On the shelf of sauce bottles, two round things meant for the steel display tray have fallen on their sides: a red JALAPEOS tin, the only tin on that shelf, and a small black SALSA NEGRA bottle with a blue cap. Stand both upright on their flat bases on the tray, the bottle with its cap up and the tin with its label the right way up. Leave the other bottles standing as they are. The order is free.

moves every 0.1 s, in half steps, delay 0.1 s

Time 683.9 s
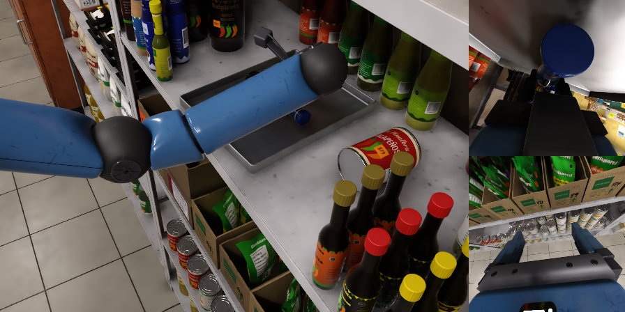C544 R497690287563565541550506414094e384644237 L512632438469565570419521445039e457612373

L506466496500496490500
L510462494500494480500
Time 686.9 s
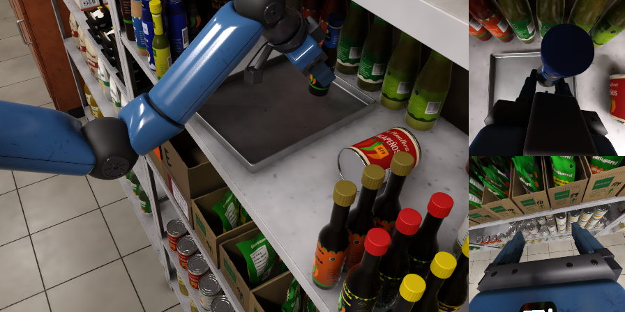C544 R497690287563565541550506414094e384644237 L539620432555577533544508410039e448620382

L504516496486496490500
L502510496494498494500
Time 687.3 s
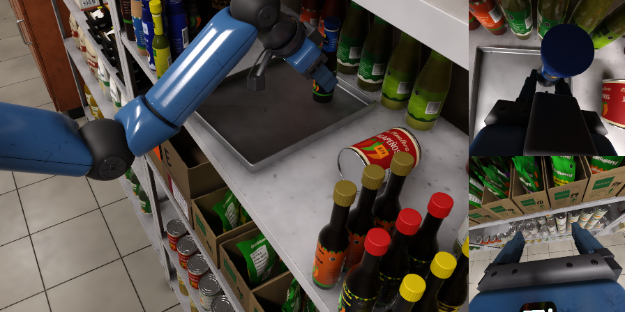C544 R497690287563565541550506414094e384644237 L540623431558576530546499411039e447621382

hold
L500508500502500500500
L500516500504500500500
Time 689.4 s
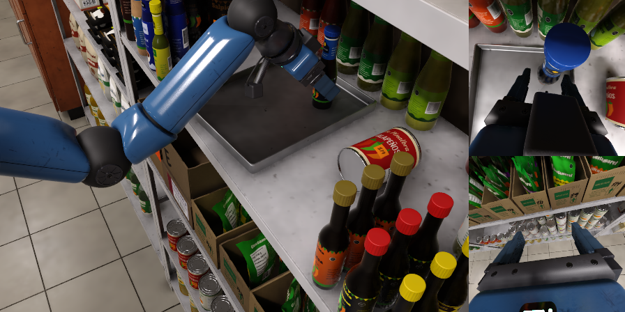C544 R497690287563565541550506414094e384644237 L537623430558575531546501411065e445624381

L461436454494502496515
L485444430484504492500
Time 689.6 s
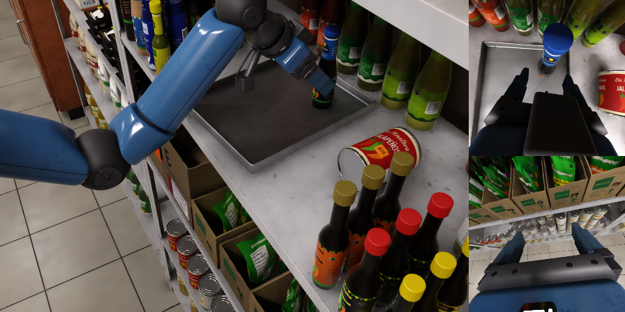C544 R497690287563565541550506414094e384644237 L533616425560575530546499411080e445625380

L515462410474506490507
L539480410468508498500
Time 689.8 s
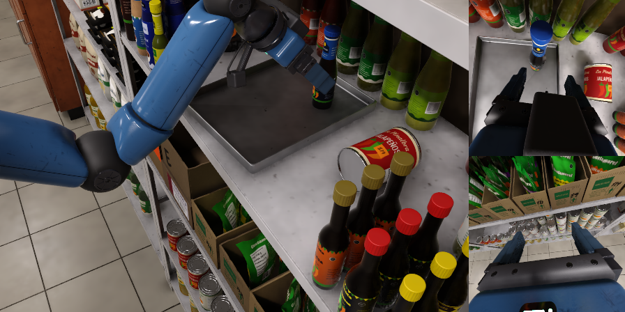C544 R497690286563565541550506414094e384644237 L535611413564575519543486411087e446624378

L551494421466508510508
L551502435470508518500
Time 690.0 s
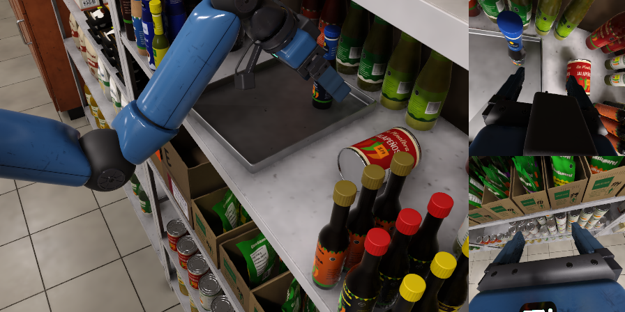C544 R497690286563565541550506414094e384644237 L541611405560580507541477412094e450619378

L543504445474508524500
L535504454476506528500
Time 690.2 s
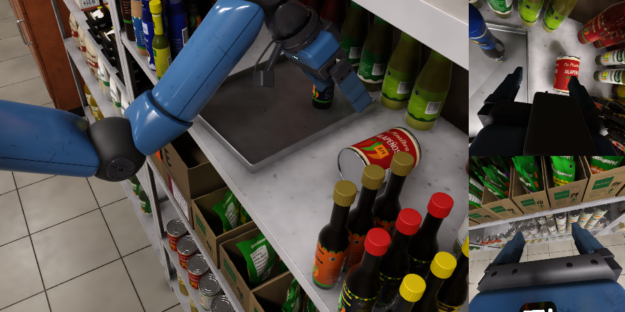C544 R497690286563565541550506414094e384644237 L545611400554584500541473413094e455612377

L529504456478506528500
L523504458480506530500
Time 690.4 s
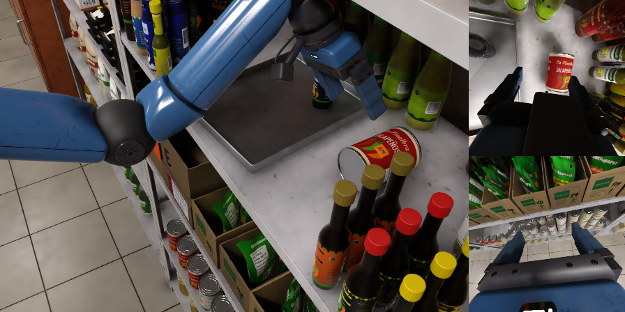C544 R497690287563565541550506414094e384644237 L548612396545589491542470414094e459604377

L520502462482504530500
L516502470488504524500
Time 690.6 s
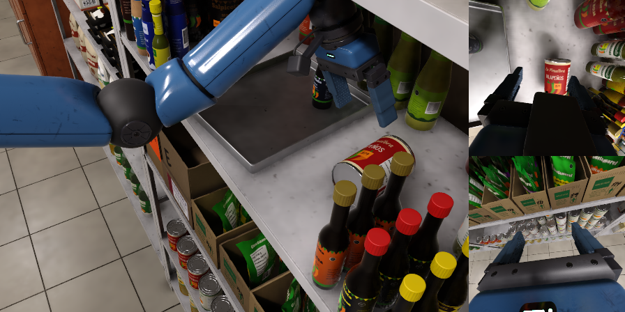C544 R497690287563565541550506414094e384644237 L550612391534593484545469416094e463594377

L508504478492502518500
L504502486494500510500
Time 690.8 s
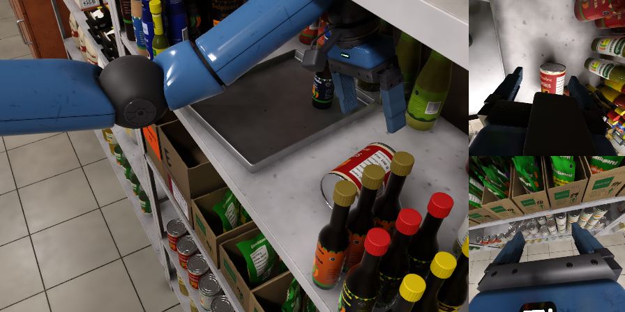C544 R497690286563565541550506414094e384644237 L552613389527594480546470417094e465587376

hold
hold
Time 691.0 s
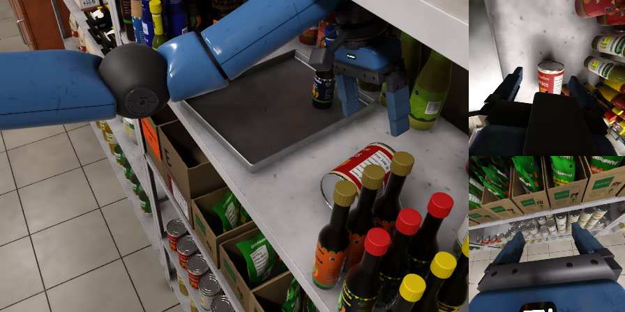C544 R497690286563565541550506414094e384644237 L552613388526594479546469417094e466585376

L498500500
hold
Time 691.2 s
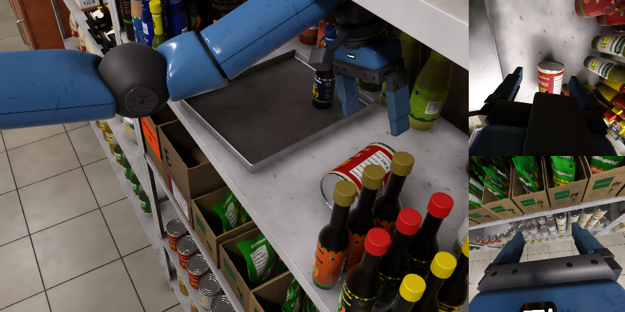C544 R497690287563565541550506414094e384644237 L552613388526594479546469417094e466585376

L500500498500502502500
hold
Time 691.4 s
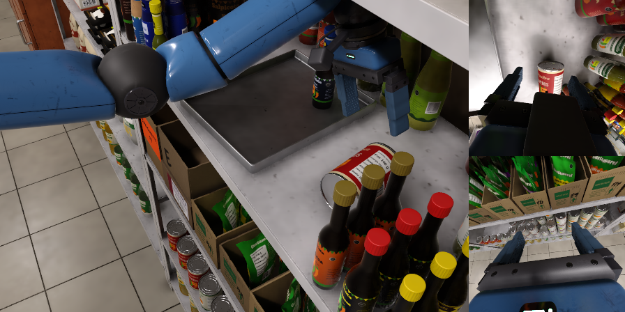C544 R497690287563565541550506414094e384644237 L552613388525594479546469417094e466584376

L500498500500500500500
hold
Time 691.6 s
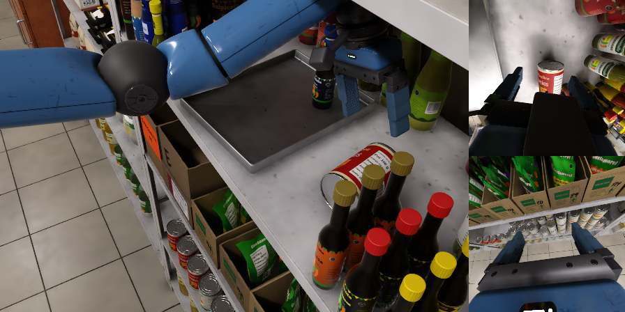C544 R497690286563565541550506414094e384644237 L552613388525595479546469417094e466584376

L498500498
L492508488498498502500
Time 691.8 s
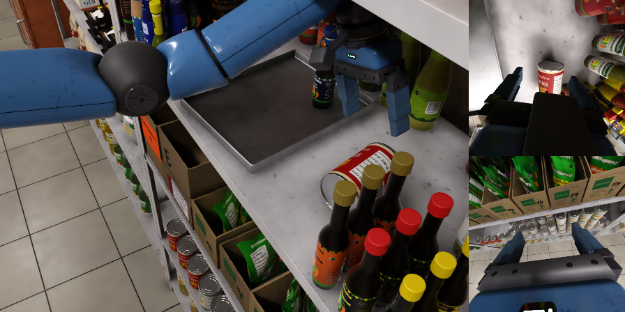C544 R497690286563565541550506414094e384644237 L552613388525594479546469417094e466585376

L486516474494496506500
L486522468490494512500
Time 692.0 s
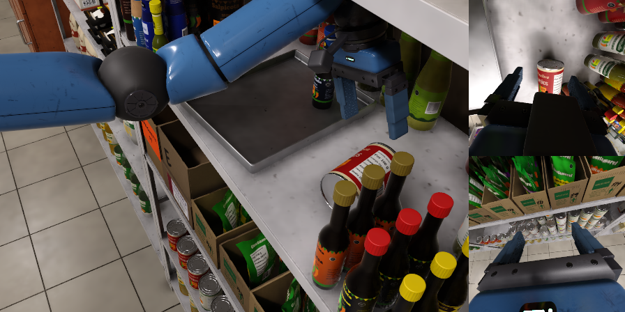C544 R497690287563565541550506414094e384644237 L550615385524594477548468418094e465587375

L484524466486490518500
L484530464484488520500
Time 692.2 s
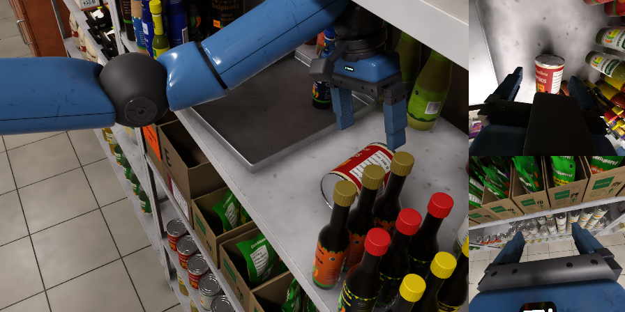C544 R497690286563565541550506414094e384644237 L549617381518595473553468422094e466587374

L488536466484490520500
L494546468490494512500
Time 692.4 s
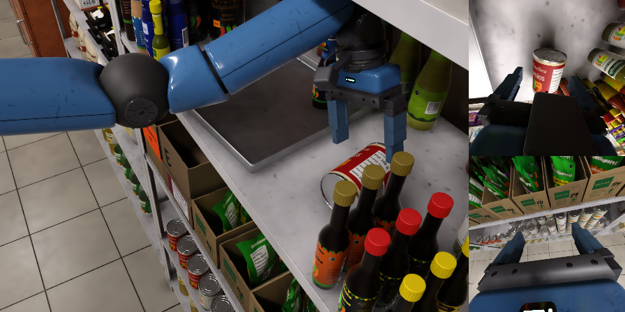C544 R497690286563565541550506414094e384644237 L547622377512594467559467427094e466586374

L498552472496498504500
L500546478
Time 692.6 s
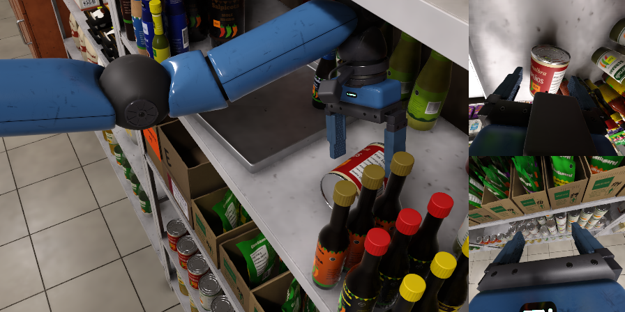C544 R497690287563565541550506414094e384644237 L547627374511594466560467427094e466589372

L502530486
L502516494
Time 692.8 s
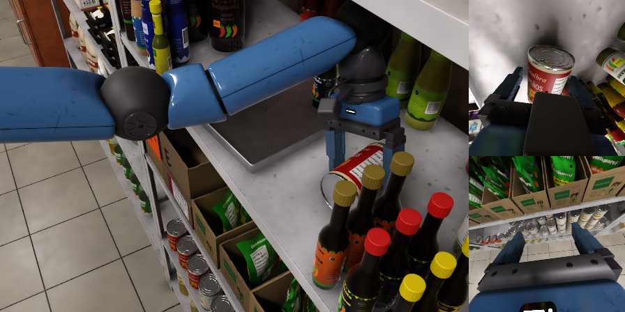C544 R497690286563565541550506414094e384644237 L548631372511594466560467427094e466591371

L500506498
hold
